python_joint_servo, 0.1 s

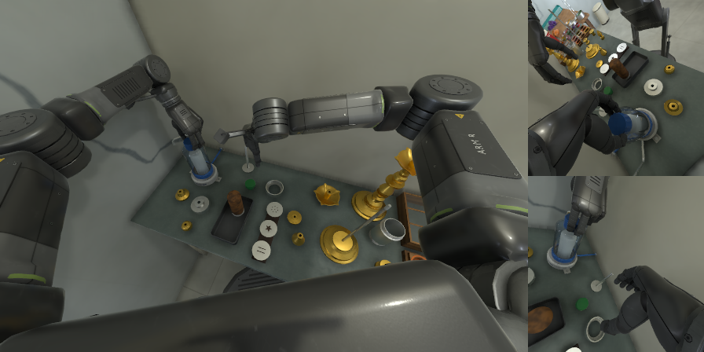R joints 91 29 -95 115 -128 77 -99, 452 -33 230, 0 0 -100, 98 19 0, 76, tips 15 1 124, 21 92 126, 4 92 126, -13 93 121, -28 93 108. L joints 88 22 -92 47 114 -93 -107, 557 181 207, 15 16 -98, 65 73 22, 37, tips 15 -20 124, 24 -72 125, 6 -73 125, -10 -42 56, -22 -42 51. Torso joints 389. Base. Head -8 55. Camera 66 -10 650, 57 -9 -82, -15 -99 0
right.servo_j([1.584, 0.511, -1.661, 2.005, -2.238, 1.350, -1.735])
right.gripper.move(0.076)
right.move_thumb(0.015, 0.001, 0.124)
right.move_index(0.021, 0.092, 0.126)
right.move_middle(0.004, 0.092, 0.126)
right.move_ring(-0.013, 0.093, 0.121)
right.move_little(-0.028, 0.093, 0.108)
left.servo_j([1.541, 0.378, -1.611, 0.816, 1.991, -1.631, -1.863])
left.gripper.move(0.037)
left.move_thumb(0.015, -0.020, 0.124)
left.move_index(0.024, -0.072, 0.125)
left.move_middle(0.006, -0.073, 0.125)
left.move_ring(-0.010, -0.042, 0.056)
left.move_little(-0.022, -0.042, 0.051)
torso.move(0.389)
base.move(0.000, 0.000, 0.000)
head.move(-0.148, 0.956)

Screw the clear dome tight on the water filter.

right.servo_j([1.586, 0.512, -1.660, 2.006, -2.235, 1.351, -1.736])
right.move_index(0.021, 0.093, 0.126)
right.move_middle(0.004, 0.093, 0.126)
right.move_ring(-0.013, 0.092, 0.122)
right.move_little(-0.028, 0.095, 0.108)
left.servo_j([1.557, 0.278, -1.655, 0.717, 1.912, -1.806, -2.375])
left.gripper.move(0.022)
left.move_thumb(0.016, -0.037, 0.121)
left.move_index(0.023, -0.063, 0.123)
left.move_middle(0.006, -0.065, 0.123)
left.move_ring(-0.011, -0.043, 0.056)
torso.move(0.388)
head.move(-0.146, 0.955)
